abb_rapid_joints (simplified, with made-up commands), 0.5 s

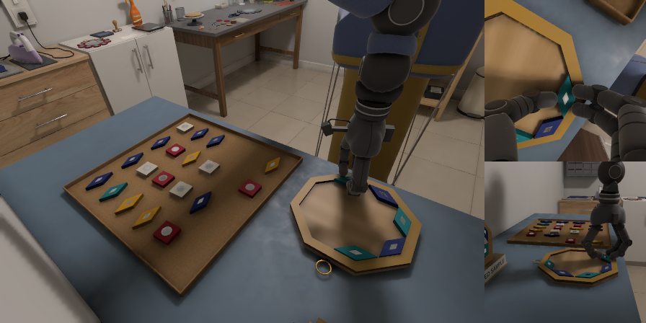R joints 106 20 -119 119 -63 2 -9, 611 -21 24, 0 0 -100, -97 -25 0, 20, tips 0 -23 159, 15 19 159, -15 20 160. Torso joints 639. Camera 1103 -26 461, -67 -38 -64, -46 89 -5
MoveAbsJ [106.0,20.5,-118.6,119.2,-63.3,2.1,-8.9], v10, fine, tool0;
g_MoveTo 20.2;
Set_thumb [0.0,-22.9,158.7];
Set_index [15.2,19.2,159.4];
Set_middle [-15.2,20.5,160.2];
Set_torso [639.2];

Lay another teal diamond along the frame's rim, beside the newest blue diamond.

MoveAbsJ [105.8,20.5,-118.6,119.4,-63.2,1.8,-9.2], v10, fine, tool0;
g_MoveTo 5.4;
Set_thumb [0.0,-19.0,156.7];
Set_index [15.2,17.4,158.6];
Set_middle [-15.2,16.3,158.4];
